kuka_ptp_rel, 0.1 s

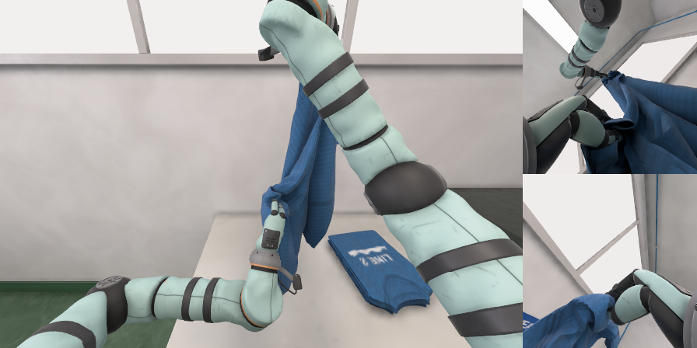R joints 106 20 -23 68 14 -118 75, 574 -152 820, 70 -52 -48, 39 -29 87, 0, tips 9 29 105, 18 41 105, 3 42 107. L joints 63 25 -72 113 -33 -98 111, 476 -42 468, 99 -12 2, 4 13 -99, 0, tips 12 -30 105, 18 -41 105, 3 -42 106. Torso joints 357. Base. Head 0 22. Camera 103 0 724, 91 0 -41, 0 -100 0

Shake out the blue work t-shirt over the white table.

R: PTP_REL {A1 -1.56, A2 0.55, A3 0.40, A4 2.09, A5 0.05, A6 -0.43, A7 -0.18}
L: PTP_REL {A1 -0.15, A2 2.59, A3 2.97, A4 3.41, A5 4.06, A6 1.41, A7 -1.72}
